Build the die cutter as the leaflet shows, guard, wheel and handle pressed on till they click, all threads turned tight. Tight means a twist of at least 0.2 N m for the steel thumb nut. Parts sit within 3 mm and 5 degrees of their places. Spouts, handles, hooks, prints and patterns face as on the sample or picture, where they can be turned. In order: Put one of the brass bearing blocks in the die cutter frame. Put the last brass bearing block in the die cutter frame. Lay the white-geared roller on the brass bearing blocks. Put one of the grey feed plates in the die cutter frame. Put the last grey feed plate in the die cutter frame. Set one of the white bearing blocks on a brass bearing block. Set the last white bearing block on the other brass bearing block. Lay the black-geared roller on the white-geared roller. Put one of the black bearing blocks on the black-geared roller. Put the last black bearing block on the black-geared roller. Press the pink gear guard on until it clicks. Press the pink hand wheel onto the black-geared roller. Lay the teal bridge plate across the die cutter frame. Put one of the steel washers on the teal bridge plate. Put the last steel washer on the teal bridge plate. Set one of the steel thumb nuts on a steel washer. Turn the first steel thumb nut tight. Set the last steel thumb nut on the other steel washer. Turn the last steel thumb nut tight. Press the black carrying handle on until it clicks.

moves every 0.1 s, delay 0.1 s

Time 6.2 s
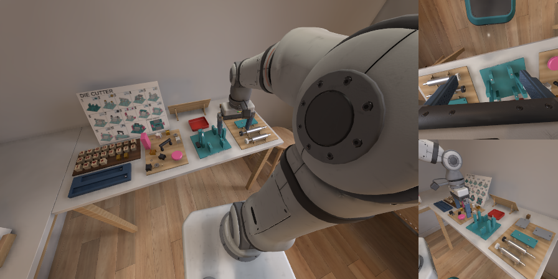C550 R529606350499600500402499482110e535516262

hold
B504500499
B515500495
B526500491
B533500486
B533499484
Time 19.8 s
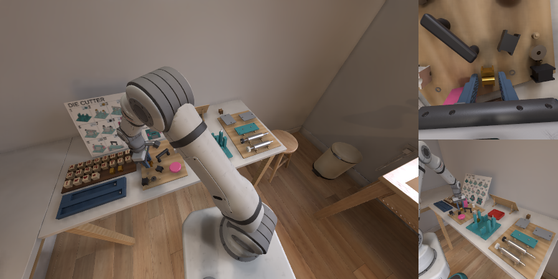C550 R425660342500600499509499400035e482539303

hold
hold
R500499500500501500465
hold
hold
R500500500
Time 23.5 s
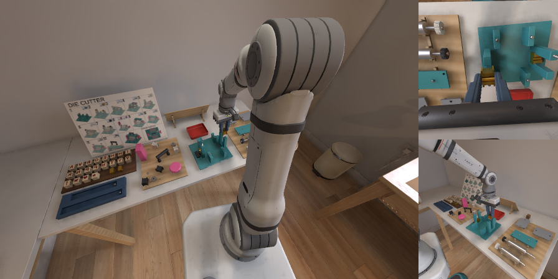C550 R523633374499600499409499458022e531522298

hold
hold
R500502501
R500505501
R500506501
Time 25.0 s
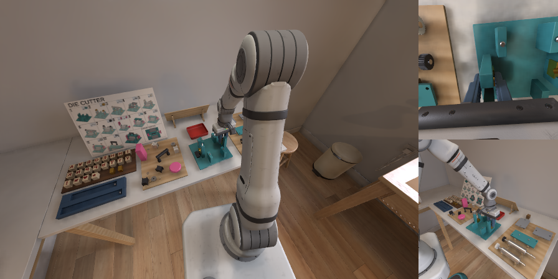C550 R523653375499600500409499458022e530527311

hold
hold
R500501500499500500510
R500501500499500500509
hold
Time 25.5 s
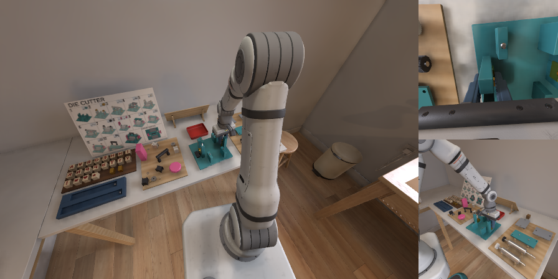C550 R523655374499600499409499458032e530528312

hold
R500493500
R500482500
R500470500
R500463500
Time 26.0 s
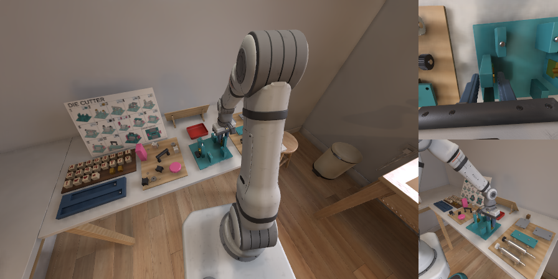C550 R523648374499600499409499458031e531525308

R501465500500502500500
R502474500500506500500
R505483500500511500500
R509488500500515500500
R514492499500518500513
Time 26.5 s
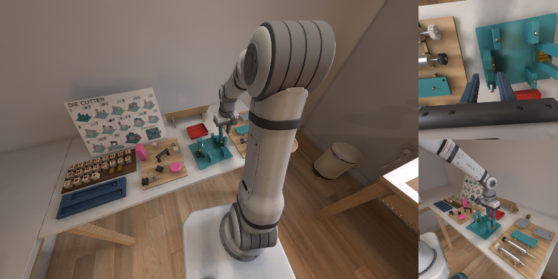C550 R525635374499600500403499475031e532522300

R519495499500519500500
R524498499500518500500
R528501499500518500500
R529503499500518500500
R529504499500518500500
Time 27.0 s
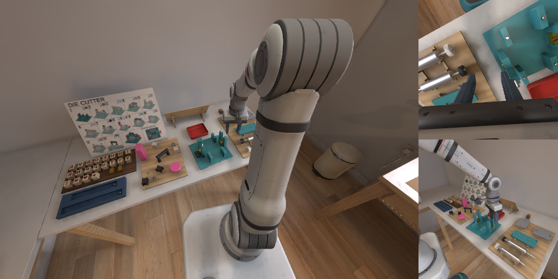C550 R537634374499600500400499505044e536522299

R528504499500518500500
R527504498500518499500
R526504498500518499500
R526504499500519500500
R527504499500519500500
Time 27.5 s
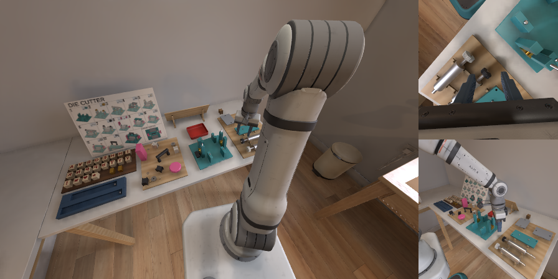C550 R552637373499600500407499538044e541522300

R527504499500518499500
R527504499500518499500
R527504499500518500500
R529505499500518500500
R530506499500518500500
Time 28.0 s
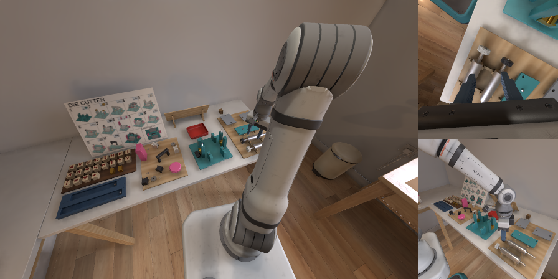C550 R568639373499600500427499568044e546524302

R528508499500518500500
R524509499500518500500
R519510499500518499500
R515512499500519499500
R510513499500517500500
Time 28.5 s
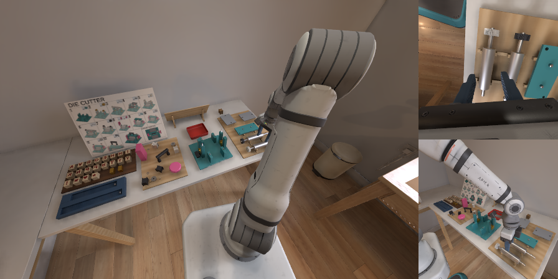C550 R578644372499600500451499587044e552526306

R506514499500515500500
R502512500500510500500
R500506500500505500500
hold
hold
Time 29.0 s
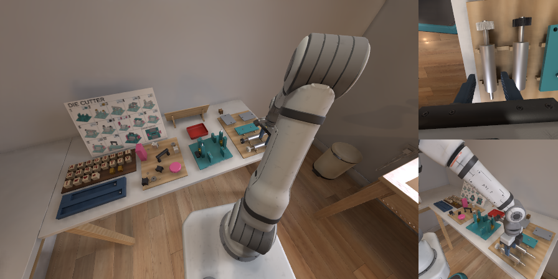C550 R579649372499600500465499594044e553528309

R500500500
R500505501
R499513501
R499519502
R499521501
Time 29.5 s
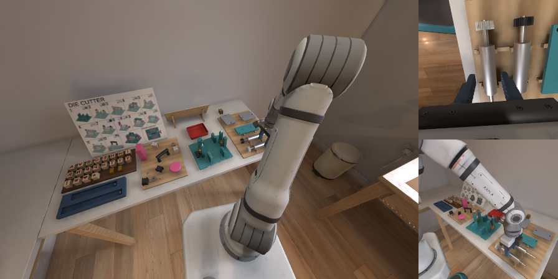C550 R579653373499600500465499594044e554529311

R500520500
R500516500
R500510500
R500504500
hold
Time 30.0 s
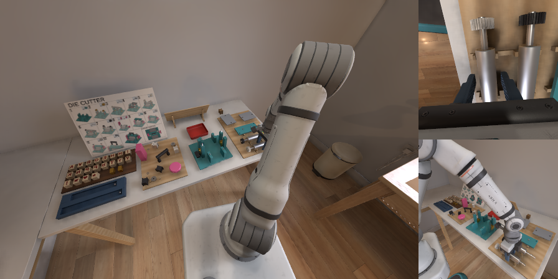C550 R579660373499600500465499594044e556532316

R500500500500500500460
R500500500500500500460
R500500500500500500460
R500500500500500500463
hold
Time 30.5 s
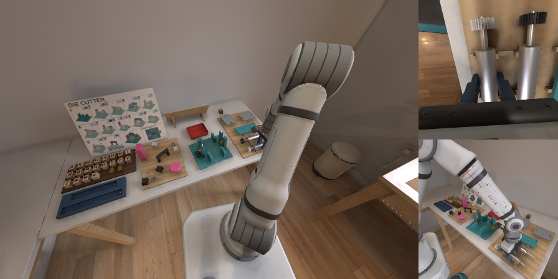C550 R579661373499600500465499594029e556532316

hold
R500498500
R499489500
R497478500
R487467499500499500500
R475460498
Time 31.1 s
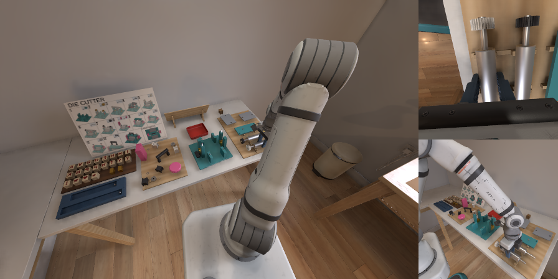C550 R577653373499600500465499594029e553529311

R464461497500499500500
R457466497500499500500
R454470497
R453470497
R453470496500499500500
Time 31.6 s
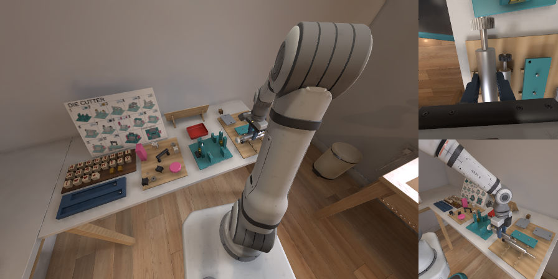C550 R553635371500600500463500593029e541522298

R453470496
R452470497500499501500
R452470497500499501500
R453471497
R453471498500499501500
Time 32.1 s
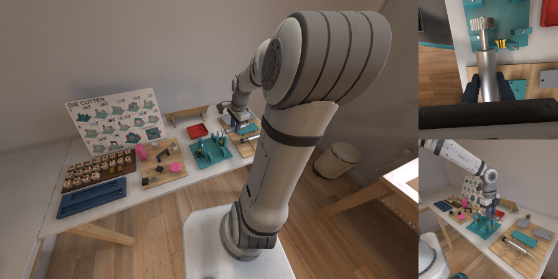C550 R528620369500600500461500592029e534519288

R451473498
R451480497500499500500
R460504497500499500500
R471528499500498501500
R485544500
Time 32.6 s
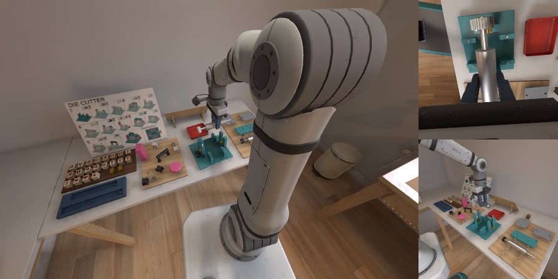C550 R509620368500600500459500591029e529519288

R494545500
R499536499
R501524499500499500500
R501511499
hold
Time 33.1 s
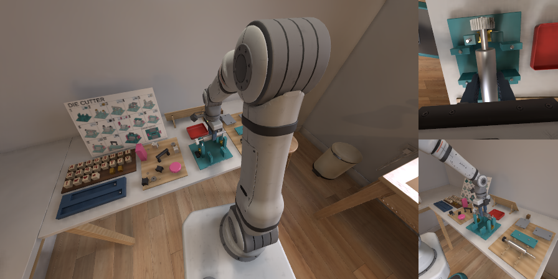C550 R508637367500600500458500591029e527521297

R500498500
hold
R500499500
R500503499500500501500
R500509498499500502500
R500516498
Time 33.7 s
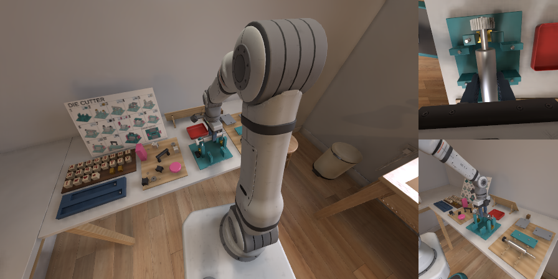C550 R508639368499600500458500591029e527522298

R500521499
R500522500
R500521500
R500515499
R500509499
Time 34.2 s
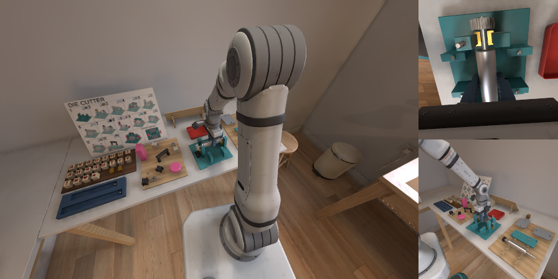C550 R508650367498600499458500591029e525525306

R500505500
R500505500
R500504500
R500503499
R500501499
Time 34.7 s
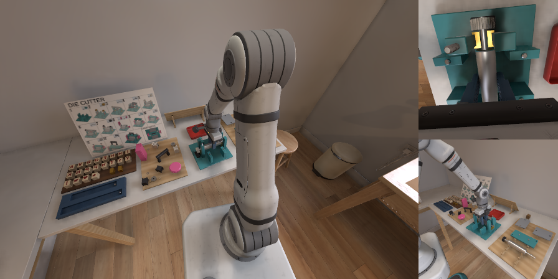C550 R508654367498600499458500591029e524526308

hold
hold
R500500499500500501510
R500500500500500501509
hold
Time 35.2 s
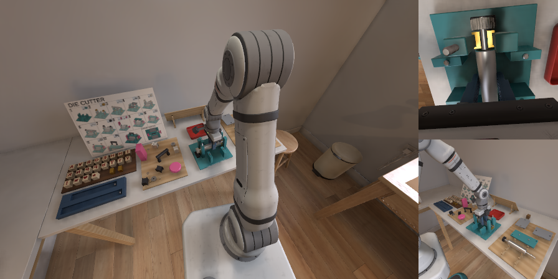C550 R508655368498600500458500591037e524526309

hold
hold
R500500499
R500494499
R500481500
R500468500
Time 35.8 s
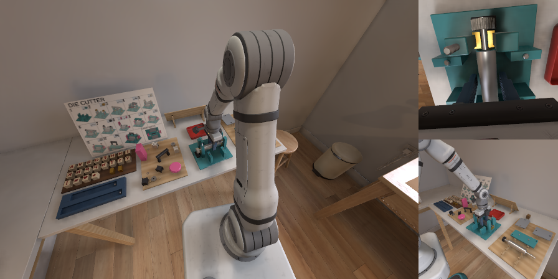C550 R508652367498600499458500591038e525525306

R500459500
R502454504
R505451509500500499500
R510460522
R517478537
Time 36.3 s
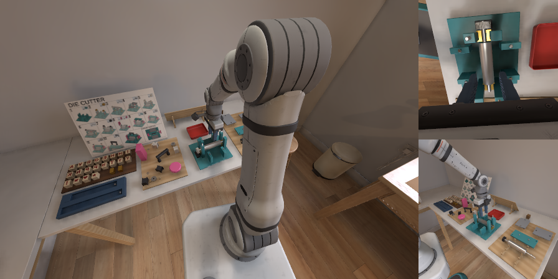C550 R509631370498600500458500591038e528521295

R521497548499500500540
R523509551500500500540
R523514550501500499540
R523515550501500499540
R523516550500499500540
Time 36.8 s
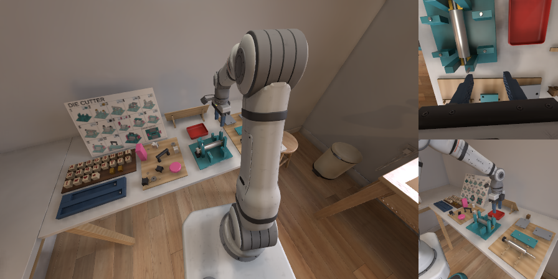C550 R520631394499600499458500591062e530530316

R523516550500499500540
R523516550501500500535
R523516550
R522521547501500499500
R519529541
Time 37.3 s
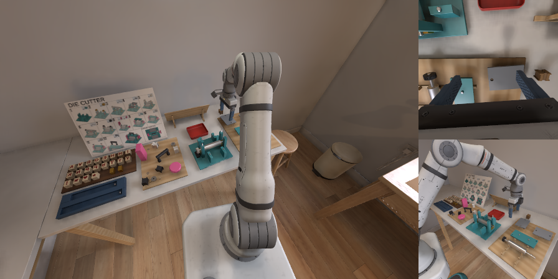C550 R532639420498600499458500591107e535546337

R513533530
R507531516
R502522505
R500510500
hold
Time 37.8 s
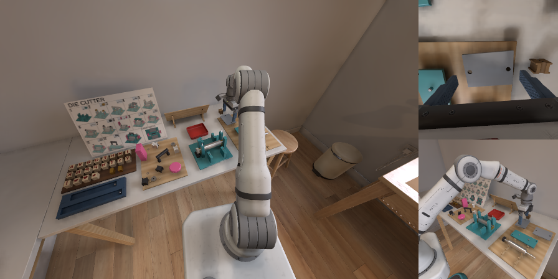C550 R537653431499600499458500591110e537557346

R500500500
hold
R499503500
R499508500
R499513501
